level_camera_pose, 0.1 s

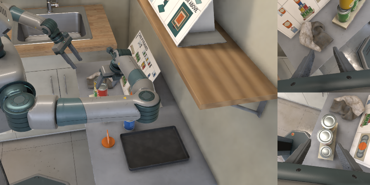R -109 1023 1232, -32 90 30, 87 16 47, 80. L -296 1075 1484, 51 86 -3, -33 17 -93, 60. Base. Camera 1225, 4 65 76, 100 -6 0
R473756558468590530587516547080 L426769621551586497467517407060 B500500500

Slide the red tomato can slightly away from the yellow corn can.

R469753562476587543589501546080
